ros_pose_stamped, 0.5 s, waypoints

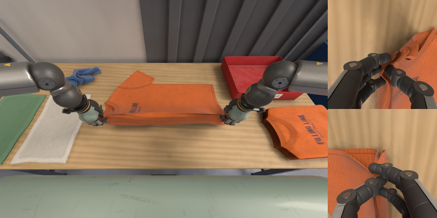R 432 -301 921, 18 0 -98, -98 -1 -18, 0, tips 0 -2 142, 23 -11 140, 0 13 150, -23 -4 143. L 427 301 920, 18 0 -98, 98 0 18, 3, tips 0 12 144, 23 4 144, 0 -8 148, -23 1 144. Base. Head 0 57. Camera 124 0 1481, 54 0 -84, 0 -100 0
right_pose: {position: {x: 0.4322, y: -0.3013, z: 0.9209}, orientation: {x: -0.707, y: 0.702, z: -0.064, w: 0.064}}
right_gripper: {position: 0.0000}
right_thumb: {thumb_x: 0.0000, thumb_y: -0.0021, thumb_z: 0.1418}
right_index: {index_x: 0.0230, index_y: -0.0110, index_z: 0.1402}
right_middle: {middle_x: 0.0000, middle_y: 0.0128, middle_z: 0.1497}
right_ring: {ring_x: -0.0230, ring_y: -0.0044, ring_z: 0.1433}
left_pose: {position: {x: 0.4270, y: 0.3014, z: 0.9198}, orientation: {x: 0.705, y: 0.704, z: 0.062, w: 0.064}}
left_gripper: {position: 0.0029}
left_thumb: {thumb_x: 0.0000, thumb_y: 0.0123, thumb_z: 0.1443}
left_index: {index_x: 0.0230, index_y: 0.0039, index_z: 0.1443}
left_middle: {middle_x: 0.0000, middle_y: -0.0083, middle_z: 0.1480}
left_ring: {ring_x: -0.0230, ring_y: 0.0010, ring_z: 0.1443}
base: {forward: 0.0000, left: 0.0000, turn_left: 0.000}
head: {pan: 0.000, tilt: 1.000}

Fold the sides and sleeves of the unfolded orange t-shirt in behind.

right_pose: {position: {x: 0.4008, y: -0.3011, z: 0.8955}, orientation: {x: -0.701, y: 0.702, z: -0.087, w: 0.086}}
right_thumb: {thumb_x: 0.0000, thumb_y: 0.0164, thumb_z: 0.1290}
right_index: {index_x: 0.0230, index_y: -0.0105, index_z: 0.1400}
right_middle: {middle_x: 0.0000, middle_y: -0.0117, middle_z: 0.1388}
right_ring: {ring_x: -0.0230, ring_y: -0.0104, ring_z: 0.1398}
left_pose: {position: {x: 0.3945, y: 0.3011, z: 0.8954}, orientation: {x: 0.700, y: 0.704, z: 0.084, w: 0.085}}
left_gripper: {position: 0.0004}
left_thumb: {thumb_x: 0.0000, thumb_y: -0.0137, thumb_z: 0.1293}
left_index: {index_x: 0.0230, index_y: 0.0143, index_z: 0.1384}
left_middle: {middle_x: 0.0000, middle_y: 0.0102, middle_z: 0.1393}
left_ring: {ring_x: -0.0230, ring_y: 0.0094, ring_z: 0.1397}
base: {forward: -0.0001, left: 0.0000, turn_left: 0.000}
